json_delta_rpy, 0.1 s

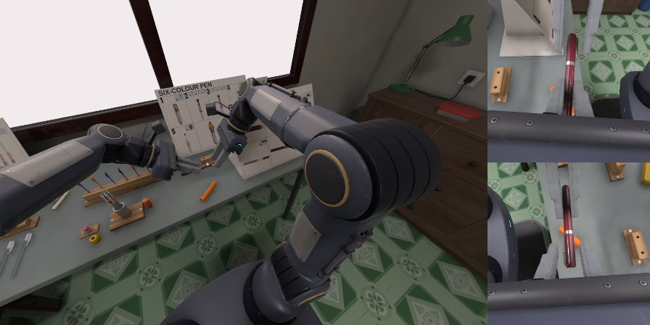R 410 -141 167, 8 55 -83, 99 -15 0, 30. L 421 -75 153, -12 -76 -64, -99 15 0, 12. Base. Camera 43 -39 528, 62 -34 -71, -48 -88 0

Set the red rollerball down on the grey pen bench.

{"right": {"position": {"x": -0.5, "y": -6.1, "z": 9.7}, "rotation": {"roll": 0.0, "pitch": 0.1, "yaw": 0.0}, "grip": 0.55}, "left": {"position": {"x": 3.5, "y": -0.6, "z": -6.3}, "rotation": {"roll": 0.4, "pitch": -0.2, "yaw": 0.0}, "grip": 0.00}}
